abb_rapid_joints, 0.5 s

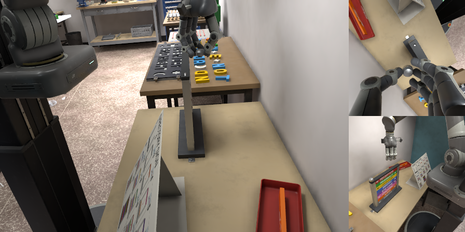R joints 29 28 57 111 -47 66 -127, 525 151 384, 1 0 -100, -88 48 -1, 24, tips 0 -22 175, 30 18 176, 0 25 179, -30 18 177. Torso joints 893. Base. Camera 607 -716 623, -19 86 -48, 98 17 -9
MoveAbsJ [28.5,28.1,57.2,110.9,-46.7,65.8,-126.9], vmax, fine, tool0;
g_MoveTo 24.2;
Set_thumb [0.0,-22.3,175.3];
Set_index [30.3,17.7,176.4];
Set_middle [0.0,25.2,178.5];
Set_ring [-30.3,18.0,176.8];
Set_torso [892.6];
Set_base [0.0,0.0,0.0];

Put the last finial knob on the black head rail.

MoveAbsJ [43.1,27.4,67.3,121.8,-48.7,60.8,-157.4], vmax, fine, tool0;
g_MoveTo 9.3;
Set_thumb [0.0,-16.5,172.9];
Set_index [30.3,17.4,176.3];
Set_middle [0.0,14.5,175.5];
Set_ring [-30.3,18.7,176.3];
Set_base [0.2,0.1,0.0];
